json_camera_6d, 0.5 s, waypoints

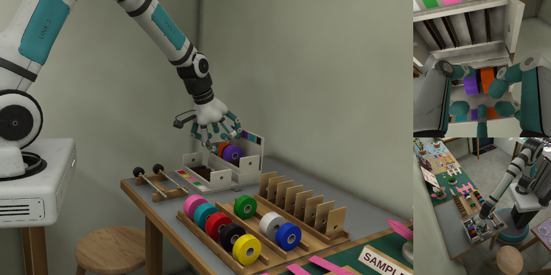R 42 16 1201, 32 83 46, 48 -56 68, 61, tips 0 -33 145, 25 -8 109, 16 22 109, -33 45 147, -26 -9 108. Base. Camera 448, 4 -96 -28
{"arm": {"position": [0.042, 0.016, 1.201], "rotation": [-0.820, -0.007, 0.572, 0.477, -0.561, 0.676], "gripper": 0.061, "thumb": [0.000, -0.033, 0.145], "index": [0.025, -0.008, 0.109], "middle": [0.016, 0.022, 0.109], "ring": [-0.033, 0.045, 0.147], "little": [-0.026, -0.009, 0.108]}, "base": [0.000, 0.000, 0.000]}

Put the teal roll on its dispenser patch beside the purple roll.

{"arm": {"position": [0.052, 0.046, 1.044], "rotation": [-0.831, -0.152, 0.535, 0.555, -0.292, 0.779], "gripper": 0.060, "thumb": [0.000, -0.032, 0.144], "index": [0.025, -0.008, 0.109], "middle": [0.016, 0.022, 0.109], "ring": [-0.033, 0.045, 0.147], "little": [-0.026, -0.009, 0.108]}, "base": [0.000, 0.000, 0.000]}
